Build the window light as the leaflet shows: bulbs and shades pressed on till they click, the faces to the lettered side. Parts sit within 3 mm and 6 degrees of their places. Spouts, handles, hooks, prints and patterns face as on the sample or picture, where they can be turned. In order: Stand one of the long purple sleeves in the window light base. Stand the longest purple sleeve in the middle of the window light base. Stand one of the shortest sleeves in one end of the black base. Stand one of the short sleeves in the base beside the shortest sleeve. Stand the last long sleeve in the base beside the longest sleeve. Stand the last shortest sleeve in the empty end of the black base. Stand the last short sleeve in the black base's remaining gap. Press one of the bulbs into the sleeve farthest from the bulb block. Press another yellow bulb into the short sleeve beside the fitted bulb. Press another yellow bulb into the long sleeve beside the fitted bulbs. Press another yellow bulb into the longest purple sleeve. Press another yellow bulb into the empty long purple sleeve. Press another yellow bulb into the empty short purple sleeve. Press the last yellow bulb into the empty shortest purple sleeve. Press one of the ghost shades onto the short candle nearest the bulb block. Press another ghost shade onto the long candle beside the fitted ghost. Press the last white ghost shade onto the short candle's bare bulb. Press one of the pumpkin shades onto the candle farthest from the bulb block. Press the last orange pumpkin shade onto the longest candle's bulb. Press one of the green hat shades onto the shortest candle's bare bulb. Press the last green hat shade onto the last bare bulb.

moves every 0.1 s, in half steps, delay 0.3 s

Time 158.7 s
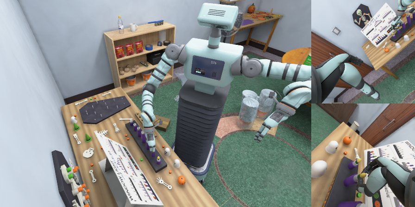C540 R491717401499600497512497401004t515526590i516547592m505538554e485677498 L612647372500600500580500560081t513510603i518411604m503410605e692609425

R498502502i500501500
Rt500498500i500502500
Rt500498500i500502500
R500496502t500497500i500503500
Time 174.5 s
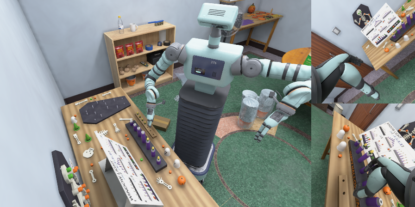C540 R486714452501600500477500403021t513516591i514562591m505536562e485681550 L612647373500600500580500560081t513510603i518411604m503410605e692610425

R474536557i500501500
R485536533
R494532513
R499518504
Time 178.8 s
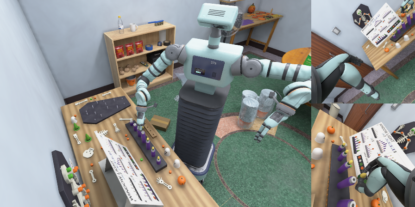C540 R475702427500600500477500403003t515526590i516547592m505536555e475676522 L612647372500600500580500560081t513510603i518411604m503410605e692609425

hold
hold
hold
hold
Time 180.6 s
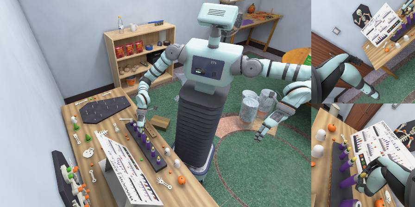C540 R475706428500600499477499403003t515526590i516547592m505536555e477678523 L612647373500600500580500560081t513510603i518411604m503410605e692609425

R501500504t500501499i500499499m500501500
R501502504t500499500i500501500m500499500
Rt500498500m500499501
R500500502t500497500i500501500
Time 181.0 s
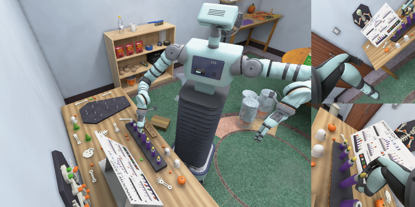C540 R475707428500600499477499403003t515526590i515548592m505537554e477678523 L612647373500600500580500560081t513510603i518411604m503410605e692609425

R500498502t500497500i500502500
Rt499495500i499507499m500500501
R500494502t499490501i498514498m500500504
R500492502t497487502i498516499m500500505
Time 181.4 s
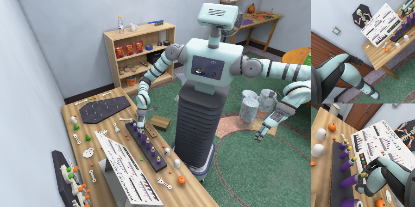C540 R475707428500600499477499403006t515524590i515550593m505536555e477678523 L612647373500600500580500560081t513510603i518411604m503410605e692609425

R503484506t498492500m500500505
R508476511t500497499i500505500
R515480518502500502500i500501500m500501502
R520488521504500501500
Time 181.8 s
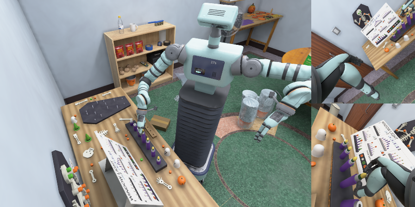C540 R476706428500600499477499403025t513513592i513564591m505536559e477678523 L612647373500600500580500560081t513510603i518411604m503410605e692609425

R515498516m500500501
R508506509m500500501
R503512506
R499518504
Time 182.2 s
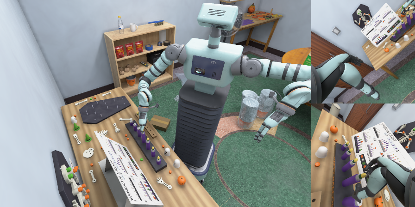C540 R479703431500600500477500403027t513512590i513567591m505537562e477678525 L612647373500600500580500560081t513510603i518411604m503410605e692609425

R499526504
R499536506
R499536506
R497536507
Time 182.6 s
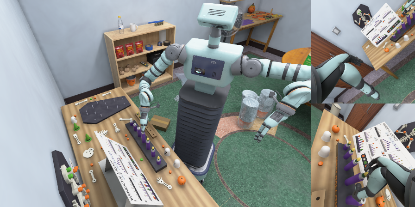C540 R479705432499600499477499403027t514512590i513567591m505537561e478679526 L612647373500600500580500560081t513510603i518411604m503410605e692609425

Rm500499503
R497532505
R499512504m499498504
R499492504
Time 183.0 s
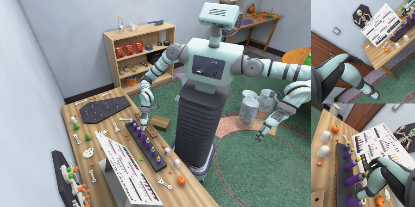C540 R480706432498600497477497403028t514512590i513567591m505538560e478679527 L613647373500600500580500560081t513510603i518411604m503410605e692610425

R498484502m499499503
R500480502m500500501
Rm501501499
R503492504
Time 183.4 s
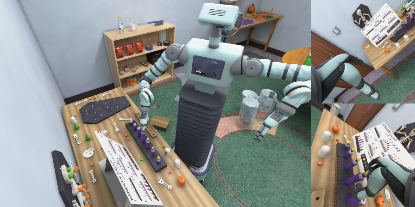C540 R479705432499600500477500403027t514512590i513567591m505536564e477678526 L612647373500600500580500560081t513510603i518411604m503410605e692610425

hold
Rm500500499
hold
hold
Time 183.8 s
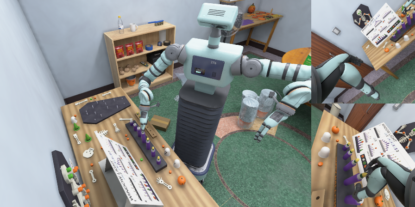C540 R480703432500600500477500403027t514512590i513567591m505537563e477678525 L612647373500600500580500560081t513510603i518411604m503410605e692609425

R501482506t500505500i500495500
R504470511498500498500t500502500i500497500m500500499
R516482532m499500500
R526502554t500499500i500499500m500500501
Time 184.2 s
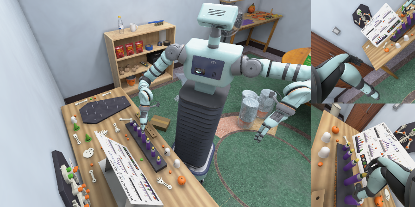C540 R479703432500600501477501403027t513512590i513567591m505537562e476677525 L612647372500600500580500560081t513510603i518411604m503410605e692609425

R527520572t500502500i501497499m500500499
R522534581i500499500m501500500
R501540585t500501500i500498500m500500499e524502593
R478542583t500501500i500500501m500500501
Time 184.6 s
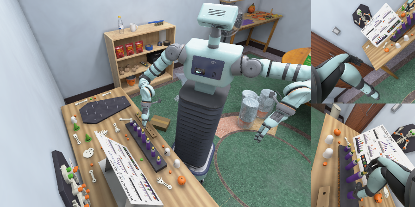C540 R483701440500600499477499403023t513514590i513563591m505537563e477678536 L612647373500600500580500560081t513510603i518411604m503410605e692609425

R461544580i500498500
R454542575i500501500
R454542575
R458542574
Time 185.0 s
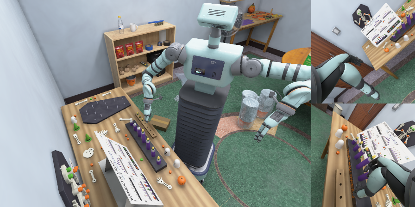C540 R482710458500600499477499403021t513516591i514562592m505537562e482675556 L612647373500600500580500560081t513510603i518411604m503410605e692610425

R467542565
R476542549
R487538529
R496530511
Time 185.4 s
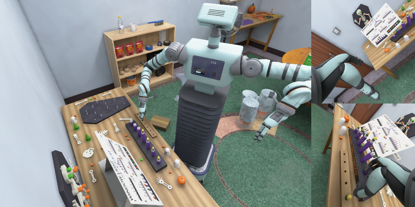C540 R472720474501600499477499403021t513516590i514562591m505537563e485668571 L612647373500600500580500560081t513510603i518411604m503410605e692610425

R498516502
R500504500
hold
hold
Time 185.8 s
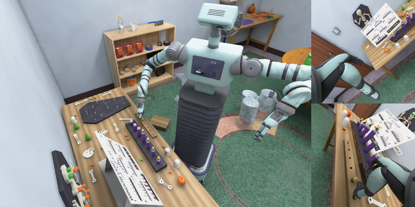C540 R470728479501600499477500403021t513516590i514562591m505537563e487668573 L612647373500600500580500560081t513510603i518411604m503410605e692610425

hold
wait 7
R500508500t501505500i501495500
R500520500502500502500
R500526502
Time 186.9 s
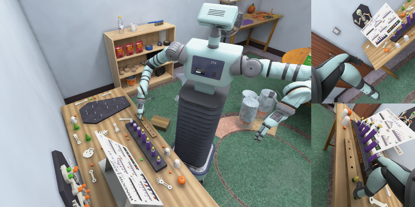C540 R470728479500600500477500403021t513516590i514562591m505537563e487669573 L612647373500600500580500560081t513510603i518411604m503410605e692610425

R500526502i500495500
R500518500t500501500i500495500
R500508500t500502500i500495500
R500502502t500503500i500495500
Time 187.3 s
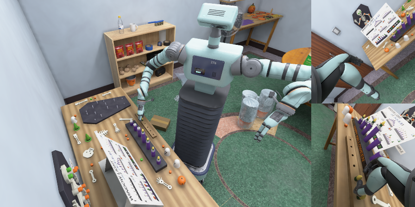C540 R470733479500600501477501403014t514521591i515558591m505537563e488671571 L612647373500600500580500560081t513510603i518411604m503410605e692610425

Rt501503500i501495500
Rt501504500i501495500
Ri500495500
Rt500503500i500495500
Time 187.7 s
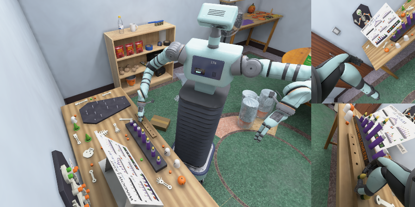C540 R470735479500600501477501403008t514523591i515552592m505537563e488672571 L612647373500600500580500560081t513510603i518411604m503410605e692610425

Rt500500499i500499499
R500496502t500502498i501497498m500500497
R500482502t500503498
R500462500498500498500t500505498i501496498
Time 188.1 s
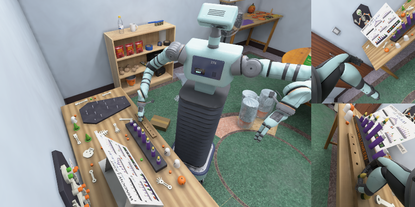C540 R470735479500600501477501403004t515526591i515548592m505537563e488672571 L612647373500600500580500560081t513510603i518411604m503410605e692610425

R499444494t500504499m500500497e491486506
R499432482e483486495
R498430456i500496498m500500497e469494471
R496436432m500500497
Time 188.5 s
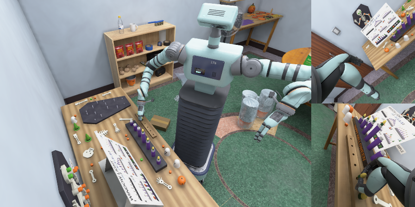C540 R470730479500600500477500403003t515526590i516548592m505537560e487669572 L612647373500600500580500560081t513510603i518411604m503410605e692610425

R494444418
R493448412
R495450412
R495452414m500501499
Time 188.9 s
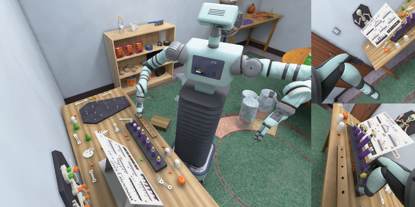C540 R469716468500600500477500403003t514526590i515547591m505537556e479670561 L612647373500600500580500560081t513510603i518411604m503410605e692610425

R496462421
R497474436
R499498460
R499518484
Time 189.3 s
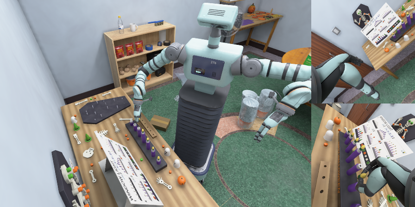C540 R468706448501600500477500403004t514526590i515547591m505537555e472670542 L612647373500600500580500560081t513510603i518411604m503410605e692609425

R500516498
hold
R501498504
hold
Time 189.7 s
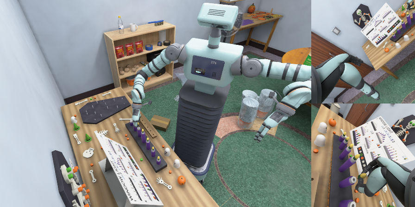C540 R467707440501600500477500403004t514526590i515547591m505538555e472672536 L612647373500600500580500560081t513510603i518411604m503410605e692609425

hold
hold
R500498502
hold
hold
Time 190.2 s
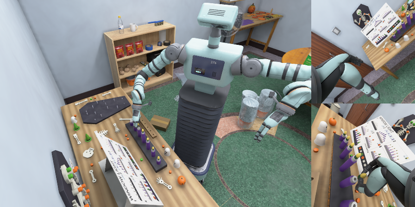C540 R467707440500600500477500403004t514526590i515547591m505538555e472672536 L612647373500600500580500560081t513510603i518411604m503410605e692609425

R503504504498500502500
R503512504497500505500
R503516504
R500516502
R500508502
R500502502
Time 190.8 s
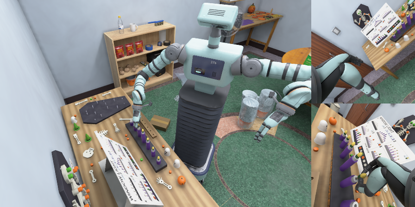C540 R467710440499600498477498403004t514526590i515547591m505538555e474674537 L612647373500600500580500560081t513510603i518411604m503410605e692609425

R500498502
hold
hold
hold
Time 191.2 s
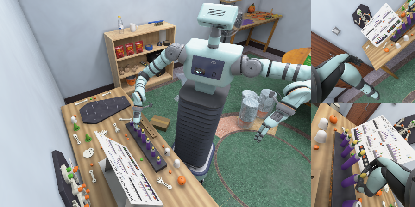C540 R467712440499600498477498403004t514526590i515547592m505538555e474674537 L612647373500600500580500560081t513510603i518411604m503410605e692609425

R500500502t500502499i500498499
R500502502t500500499i500499500
Rt500499500i500501500
R500500502t500498500i500502500
Rt500497500i500503499
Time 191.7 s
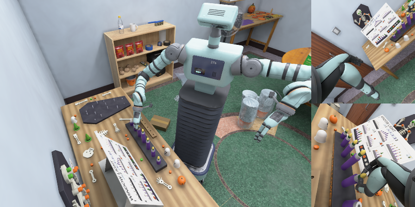C540 R468712440498600498477498403004t514526590i515548592m505538555e474674537 L612647373500600500580500560081t513510603i518411604m503410605e692609425

R500496502t500497500i500503500
Rt499492501i498510500m500499503
R500492502t499488501i498514500m500499505
R503484506t498489501i498514500m500499506e502502500
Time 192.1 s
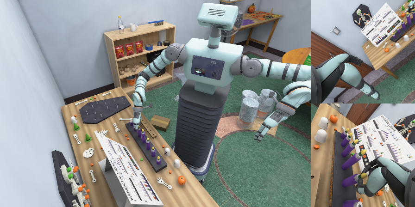C540 R468712440498600498477498403009t514523590i515551591m505538555e474674537 L612647373500600500580500560081t513510603i518411604m503410605e692609425

R508476511502500500500t499495500m500500505
R515480518
R520488523502500498500
R515498518
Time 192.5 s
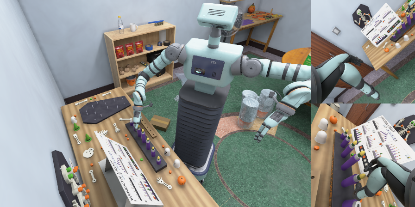C540 R468709441499600499477499403027t513512591i513565592m505536561e474674538 L612647373500600500580500560081t513510603i518411604m503410605e692609425

R508506509
R503514504
R503518504
R501526504m500500501
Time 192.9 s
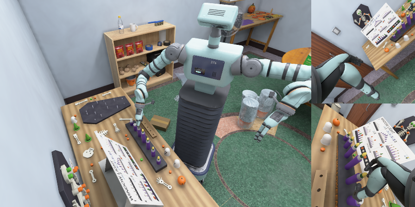C540 R471709444499600500477500403027t513512591i513567592m505537562e475674540 L612647373500600500580500560081t513510603i518411604m503410605e692609425

R499536506
R499538508
hold
R499536506
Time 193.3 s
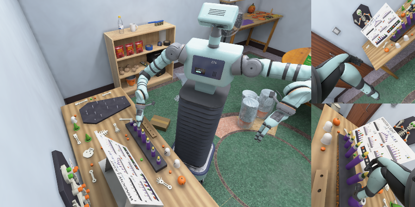C540 R471711444498600498477497403027t513512591i513567592m506537560e476675541 L613647373500600500580500560081t513510603i518411604m503410605e692610425

R499532504m499499503
R496502499500500500500
Rm499499504 L494498499
R496504499502500498500m500499504
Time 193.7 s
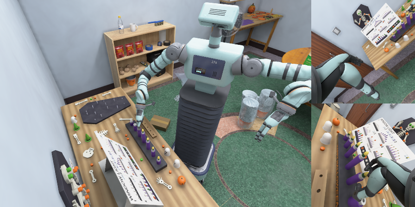C540 R471711444498600497477496403027t513512591i513567592m506538559e476675541 L613647373500600500580500560081t513510603i518411604m503410605e692610425

hold
hold
R498488502504500497500t501504500i501496500m500501501
R496470503505500495500t500503499i500498499m500501499
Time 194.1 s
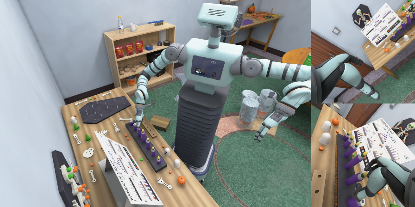C540 R471710444498600496477496403026t513512591i513567592m505536562e476675541 L612647373500600500580500560081t513510603i518411604m503410605e692610425

R495452507505500495500t500504499i500496499m500500497
R498446521506500497500t500503499i500497499
R494472550t501500500i500500501m500500501 L503496504
R491510575t501500500i500498500m500501500
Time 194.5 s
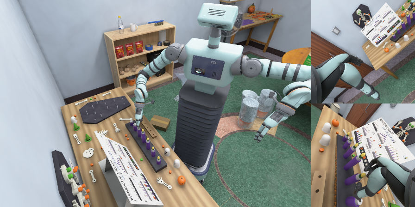C540 R470705444500600499476499403022t513515590i513564591m505536562e473672540 L612647373500600500580500560081t513510603i518411604m503410605e692610425

R489534587i500500501m500500501e527492587
R487544588i500498500e535494585
R487548586i500500501
R488548583
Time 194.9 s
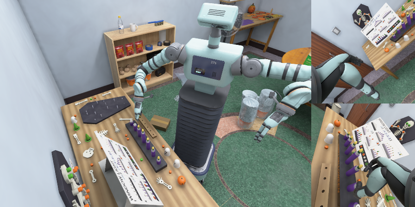C540 R469705458500600501477501403021t514516590i514562591m505537562e474668554 L612647373500600500580500560081t513510603i518411604m503410605e693609425

R490546583i500501500
R490544581
R489544567
R493544550
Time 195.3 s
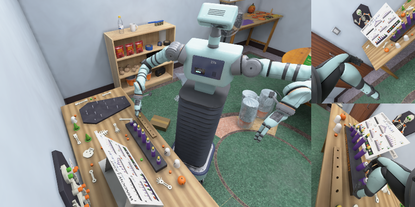C540 R466716477501600500477501403020t514516590i514562592m505536563e482664571 L612647373500600500580500560081t513510603i518411604m503410605e692610425

R497538529e520508513
R500530512e516516501
R500516502
R500504500
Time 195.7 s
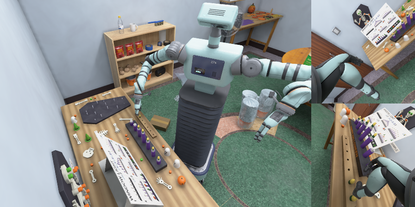C540 R464726488501600501477501403021t514516590i514562592m505536563e487663578 L612647373500600500580500560081t513510603i518411604m503410605e692610425

hold
hold
hold
hold
